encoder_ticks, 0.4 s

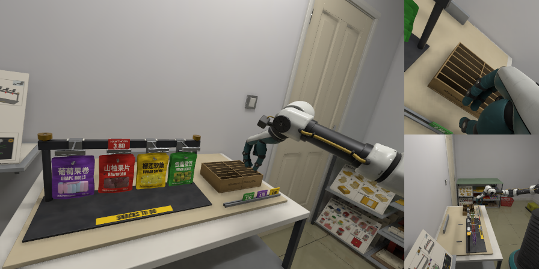R joints 17 64 85 49 -69 21, 472 -628 1002, 0 -1 -100, 90 -43 0, 16, tips 15 31 124, 24 62 126, 6 62 125, -10 40 66, -22 39 60. Torso joints 370. Base. Camera 280 -29 1230, 56 -80 -24, -79 -60 14
2244,2775,3010,2607,1268,2288,16,15,31,124,24,62,126,6,62,125,-10,40,66,-22,39,60,370,0,0,2048

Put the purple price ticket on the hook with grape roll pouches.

2156,2804,2880,2703,1424,2192,16,15,31,124,24,62,126,6,62,125,-10,40,66,-21,39,60,370,0,0,2048
